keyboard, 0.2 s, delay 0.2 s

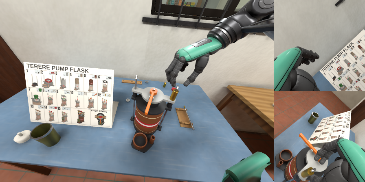R 157 162 253, -2 100 -3, -100 -2 -1, 31, tips 14 24 124, 24 70 126, 7 69 125, -10 40 66, -21 39 59. L -456 0 105, 10 93 35, -28 36 -89, 96, tips 15 12 123, 21 -106 124, 4 -106 125, -13 -107 122, -28 -104 102. Base. Head -19 27. Camera 472, 5 64 77, 100 -7 0

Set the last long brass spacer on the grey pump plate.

R> d9 w30 e6 z6 thumb 1 -2 0 index 0 2 0 middle 0 2 0
